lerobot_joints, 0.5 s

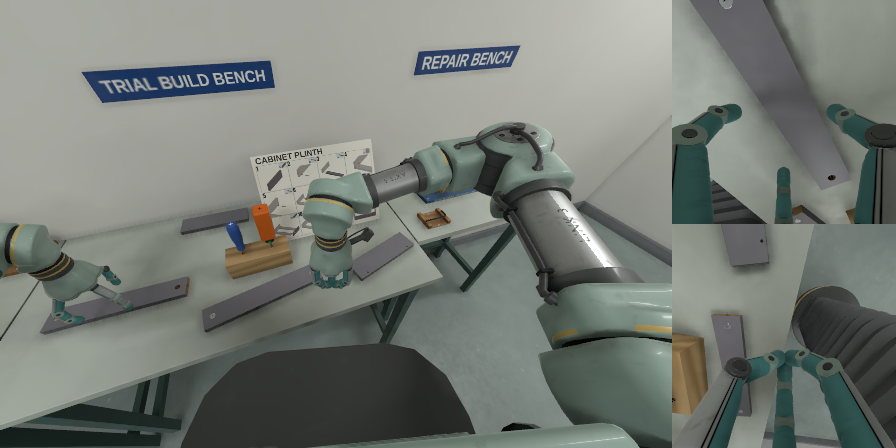R joints 97 16 -102 117 -117 93 77, 383 -13 150, 0 0 -100, -100 6 0, 0, tips 0 -7 146, 6 5 147, -7 5 147. L joints 69 77 -85 81 -118 88 -7, 418 579 56, 0 0 -100, 97 25 0, 106, tips 0 61 147, 53 -31 147, -52 -31 147. Torso joints 444. Base. Camera 107 -3 622, 70 -5 -71, -7 -100 0
{"right_j1.pos": 96.9, "right_j2.pos": 15.9, "right_j3.pos": -102.2, "right_j4.pos": 117.4, "right_j5.pos": -117.1, "right_j6.pos": 92.9, "right_j7.pos": 76.6, "right_grip.pos": 0, "right_thumb_x.pos": 0.0, "right_thumb_y.pos": -6.7, "right_thumb_z.pos": 146.4, "right_index_x.pos": 6.4, "right_index_y.pos": 4.7, "right_index_z.pos": 146.6, "right_middle_x.pos": -6.5, "right_middle_y.pos": 4.7, "right_middle_z.pos": 147.1, "left_j1.pos": 69.3, "left_j2.pos": 77.0, "left_j3.pos": -85.3, "left_j4.pos": 81.0, "left_j5.pos": -118.1, "left_j6.pos": 87.7, "left_j7.pos": -7.1, "left_grip.pos": 74, "left_thumb_x.pos": 0.0, "left_thumb_y.pos": 61.0, "left_thumb_z.pos": 146.6, "left_index_x.pos": 52.6, "left_index_y.pos": -30.5, "left_index_z.pos": 147.0, "left_middle_x.pos": -52.3, "left_middle_y.pos": -30.7, "left_middle_z.pos": 146.7, "t1.pos": 444.2, "forward.pos": 0.0, "left.pos": 0.0, "turn_left.pos": 0.0}

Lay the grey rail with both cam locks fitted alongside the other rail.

{"right_j1.pos": 97.0, "right_j2.pos": 17.1, "right_j3.pos": -102.2, "right_j4.pos": 118.9, "right_j5.pos": -117.4, "right_j6.pos": 92.7, "right_j7.pos": 77.0, "right_grip.pos": 0, "right_thumb_x.pos": 0.0, "right_thumb_y.pos": -3.6, "right_thumb_z.pos": 145.2, "right_index_x.pos": 0.6, "right_index_y.pos": 2.6, "right_index_z.pos": 143.7, "right_middle_x.pos": -1.5, "right_middle_y.pos": 2.4, "right_middle_z.pos": 144.7, "left_j1.pos": 69.8, "left_j2.pos": 77.7, "left_j3.pos": -85.2, "left_j4.pos": 83.4, "left_j5.pos": -119.2, "left_j6.pos": 88.4, "left_j7.pos": -5.5, "left_grip.pos": 75, "left_thumb_x.pos": 0.0, "left_thumb_y.pos": 61.4, "left_thumb_z.pos": 146.6, "left_index_x.pos": 53.0, "left_index_y.pos": -30.6, "left_index_z.pos": 146.9, "left_middle_x.pos": -52.4, "left_middle_y.pos": -30.7, "left_middle_z.pos": 146.8, "t1.pos": 444.1, "forward.pos": -9.5, "left.pos": -27.0, "turn_left.pos": 0.2}
